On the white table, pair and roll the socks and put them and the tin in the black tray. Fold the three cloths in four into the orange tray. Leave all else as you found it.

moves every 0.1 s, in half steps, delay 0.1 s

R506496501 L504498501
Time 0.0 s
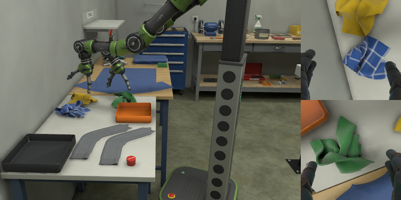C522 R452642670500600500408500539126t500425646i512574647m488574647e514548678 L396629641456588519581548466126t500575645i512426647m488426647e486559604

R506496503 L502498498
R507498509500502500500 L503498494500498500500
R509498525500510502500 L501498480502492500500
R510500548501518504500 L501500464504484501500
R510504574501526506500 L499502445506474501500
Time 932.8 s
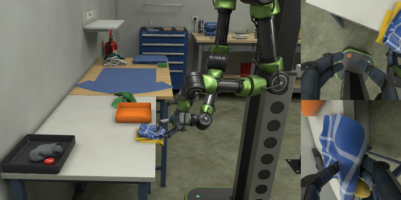C522 R513669563418557501557582499006t500480644i512503646m488504646e593588615 L532637520488599500478497597026t500522646i512478647m488479647e627583523

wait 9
R498500502
R498498502
R498496502
R498494502
R496492500
R496492500
R496492500
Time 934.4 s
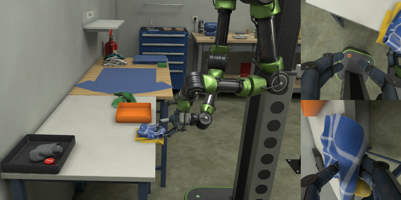C522 R513668563418558501558582499006t500481644i512503646m488504646e594588617 L532637520488599500478497597026t500522646i512478647m488479647e627583523

R496492500
R496492500
R496492500
hold
R498498502
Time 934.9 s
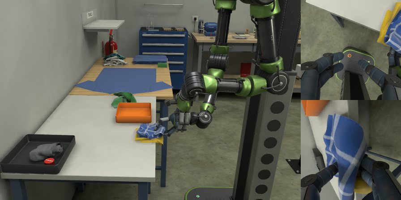C522 R512667563418558501558582499005t500481644i512503646m488503646e594588618 L532637520488599500478497597026t500522646i512478647m488479647e627583523

Ri500480489
Rt500506499i500495498m500495498
Rt500516494i500487494m500487494
Rt500525488i500480489m500480489
hold
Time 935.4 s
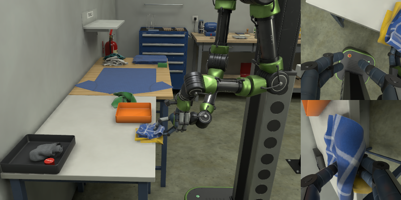C522 R512666563418557501557582499006t500480645i512503646m488503646e594588618 L532637520488599500478497597026t500522646i512478647m488479647e627583523

hold
Rt500525488
hold
R500496500
R500492500
R498482500500500498500
R496470502
R496458502500500496500
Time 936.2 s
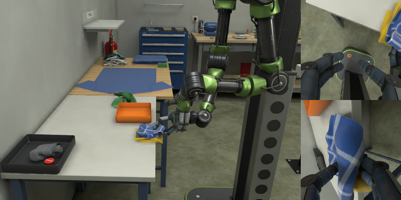C522 R512665563419558501558581499005t500481644i512503646m488503646e595589619 L532637520488599500478497597026t500522646i512478647m488479647e627583523

R494452502500500496500
R494448500500500494500
R492446500
R490444500500500496500
R486442502500500494500
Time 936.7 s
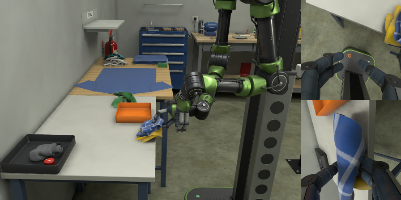C522 R510655563421561501561579499005t500481644i512503646m488503646e598589627 L532637520488599500478497597026t500522646i512478647m488479647e627583523

R482440504500500494500
R480440504500500494500
R478440504500500494500
R478440504500500494500
R478440506500500494500
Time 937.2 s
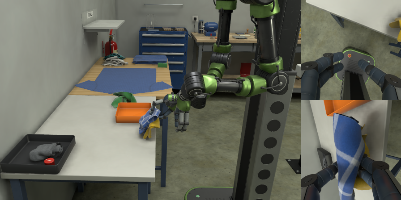C522 R506641564425566501566575499005t500481644i512503646m488503646e602589632 L532637520488599500478497597026t500522646i512478647m488479647e627583523

R478440508500500494500
R482444514500500494500
R484446518
R488448524500500496500
R489450526
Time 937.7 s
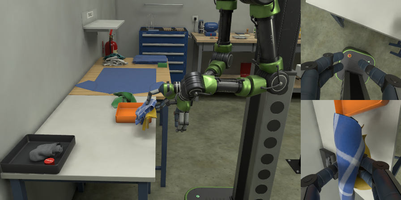C522 R502631566427569501569573499005t500481644i512503646m488503646e603588634 L532637520488599500478497597026t500522646i512478647m488479647e627583523

R491450528500500498500
R491454528500500498500
R492458526
R492464520500500498500
R496476514
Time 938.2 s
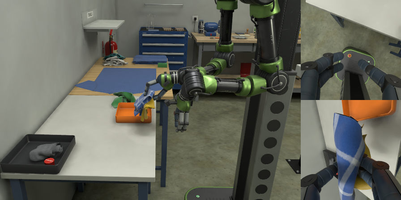C522 R499621572429570501570571499005t500481644i512503646m488503646e607588637 L532637520488599500478497597026t500522646i512478647m488479647e627583523

R498486508
R500494504
hold
hold
hold
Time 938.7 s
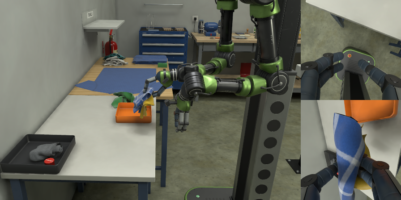C522 R499619573429571501571571499005t500481644i512503646m488503646e608588637 L532637520488599500478497597026t500522646i512478647m488479647e627583523

hold
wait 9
B501498500
B503496500
B504495500
B504495500
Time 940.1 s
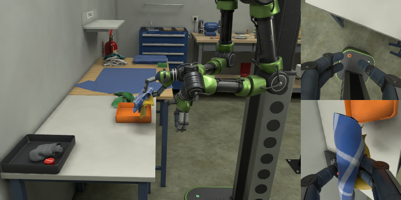C522 R499619574429570501570571499005t500481644i512503646m488503646e607588638 L532637521488599500478497597026t500522646i512478647m488479647e626583524

B504494500
B505493500
B506492500
B506491500
B506491500
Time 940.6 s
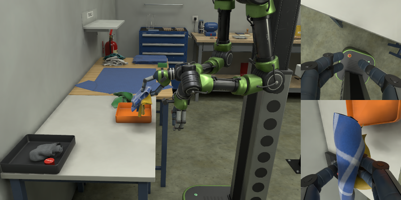C522 R496619577429571501571571499005t500481644i512503646m488503646e605588641 L529637524488599500478497597026t500522646i512478647m488479647e624583527

B506492500
B506492500
B505492501
B505493501
B504494500
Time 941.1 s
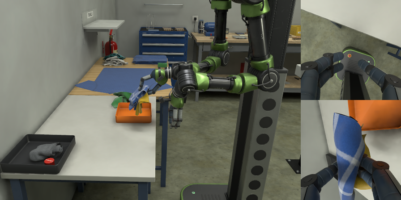C522 R493619582429571501571571499005t500481644i512503646m488503646e601588646 L526637529488599500478497597026t500522646i512478647m488479647e621583532

B504495500
B503496500
B502497500
hold
hold
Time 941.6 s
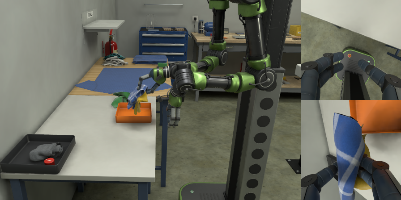C522 R491619585429571501571571499005t500481644i512503646m488503646e600588649 L524637532488599500478497597026t500522646i512478647m488479647e619583534

B501499500
B502498500
B502497500
B503496500
B504494500
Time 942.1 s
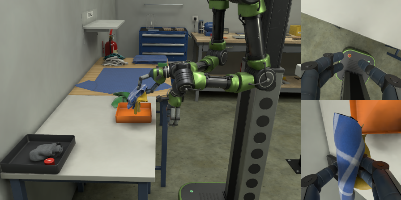C522 R490619585429571501571571499005t500481644i512503646m488503646e599588650 L524637532488599500478497597026t500522646i512478647m488479647e618583536

B505493500
B505493500
B505493500
B505492500
B506492500
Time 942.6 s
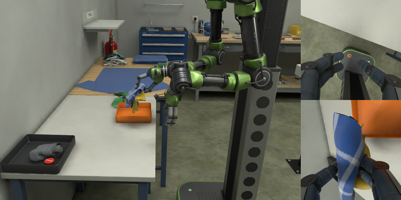C522 R488619589429571501571571499005t500481644i512503646m488503646e597588653 L521637536488599500478497597026t500522646i512478647m488479647e616583539

B506491500
B506491500
B506491501
B506492500
B506492500
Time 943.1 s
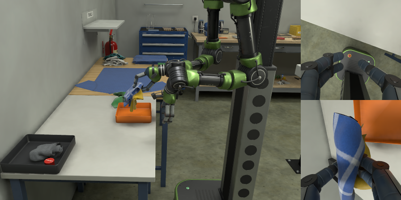C522 R485619594429571501571571499005t500481644i512503646m488503646e594588658 L518637541488599500478497597026t500522646i512478647m488479647e613583543

B506492500
B505493500
B504494500
B504495500
B503495500
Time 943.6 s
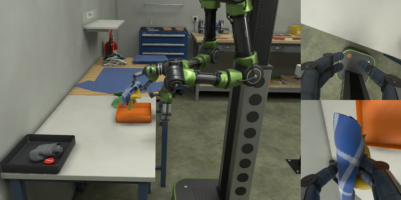C522 R482619598429571501571571499005t500481644i512503646m488503646e591588662 L515637545488599500478497597026t500522646i512478647m488479647e610583547

B503496500
hold
B501499500
hold
B501499500
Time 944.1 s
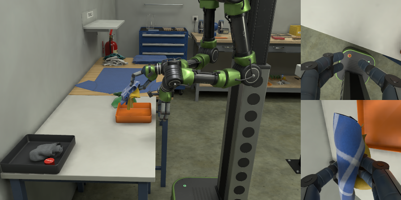C522 R481619599429571501571571499005t500481644i512503646m488503646e590588663 L514637546488599500478497597026t500522646i512478647m488479647e609583549

B502498500
B502496500
B503495500
B504494501
B505494501
